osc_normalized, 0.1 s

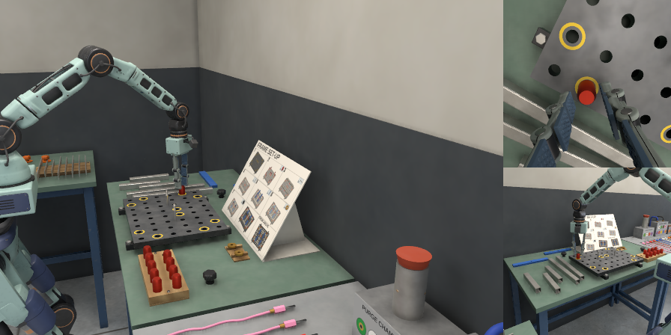R 604 151 891, 0 -1 -100, -74 -68 0, 34. Base. Camera 215 -1489 1454, 37 88 -29, 92 -39 -1

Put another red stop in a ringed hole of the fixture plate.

[-0.032, -0.049, 0.094, 0.000, 0.000, 0.000, 0.50, 0.000, 0.000, 0.000]
